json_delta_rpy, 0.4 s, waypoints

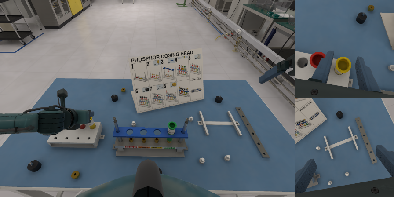R 433 -399 365, 49 -9 -87, -17 -99 0, 110. L 489 266 145, 71 -2 -71, -2 -100 1, 41. Base. Head 0 45. Camera 111 0 611, 71 0 -70, 0 -100 0

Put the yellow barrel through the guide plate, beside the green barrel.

{"left": {"position": {"x": 0.5, "y": -1.7, "z": -32.2}}, "base": {"forward": -0.1, "left": 0.2, "turn_left": 0.0}}
